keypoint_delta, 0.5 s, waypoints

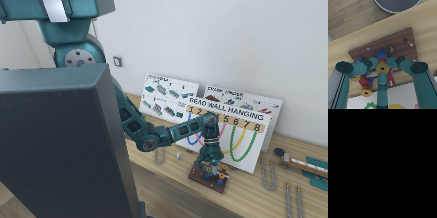R 186 657 473, 1 100 0, -16 0 99, 20, tips 0 -17 152, 15 9 152, -17 10 153. Base. Camera 738, -2 56 83, 100 3 0

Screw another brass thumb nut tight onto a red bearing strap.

R502500501506499496489500501t500498500i502502501m498501500 B500500500
